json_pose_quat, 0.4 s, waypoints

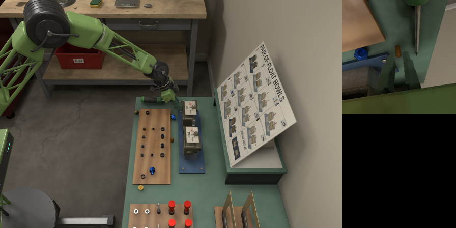R 998 169 901, 41 -8 -91, 19 98 0, 18. Base. Camera 782 -726 1866, 13 65 -75, 98 -19 1
{"arm": {"position": [0.998, 0.169, 0.901], "rotation": [0.213, 0.093, 0.972, -0.022], "gripper": 0.018}, "base": [0.000, 0.000, 0.000]}

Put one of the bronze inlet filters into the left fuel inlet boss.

{"arm": {"position": [0.999, 0.169, 0.899], "rotation": [0.214, 0.089, 0.973, -0.021], "gripper": 0.008}}
